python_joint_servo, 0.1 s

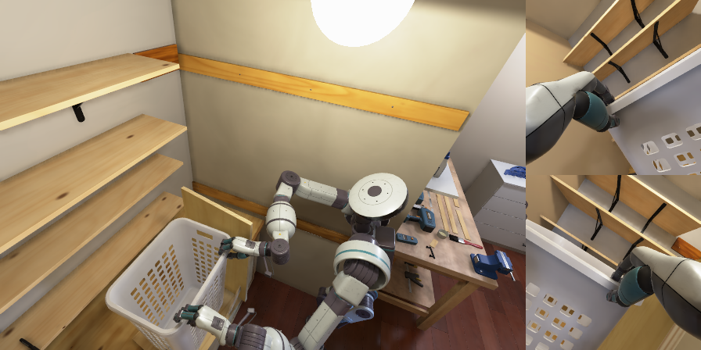R joints 118 -10 -88 98 22 -99 94, 613 398 1345, 67 10 -73, 72 12 68, 8, tips 22 46 154, 30 77 154, 6 70 155. L joints 34 37 46 114 50 -66 -13, 605 691 1338, 79 14 -60, -59 -10 -80, 20, tips 22 -47 154, 30 -86 154, 6 -88 155. Torso joints 528. Camera 279 963 2312, 26 -75 -62, -92 -38 8
right.servo_j([2.054, -0.182, -1.540, 1.712, 0.390, -1.726, 1.633])
right.gripper.move(0.008)
right.move_thumb(0.022, 0.046, 0.154)
right.move_index(0.030, 0.077, 0.154)
right.move_middle(0.006, 0.070, 0.155)
left.servo_j([0.602, 0.648, 0.796, 1.996, 0.880, -1.147, -0.227])
left.gripper.move(0.020)
left.move_thumb(0.022, -0.047, 0.154)
left.move_index(0.030, -0.086, 0.154)
left.move_middle(0.006, -0.088, 0.155)
torso.move(0.528)

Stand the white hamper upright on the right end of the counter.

right.servo_j([1.809, -0.193, -1.378, 1.703, 0.144, -1.765, 1.403])
right.gripper.move(0.000)
right.move_thumb(0.025, 0.077, 0.140)
right.move_index(0.030, 0.058, 0.148)
right.move_middle(0.007, 0.055, 0.149)
left.servo_j([0.465, 0.708, 0.758, 1.981, 0.892, -1.059, -0.165])
left.gripper.move(0.015)
left.move_thumb(0.022, -0.052, 0.153)
left.move_index(0.030, -0.086, 0.155)
torso.move(0.552)
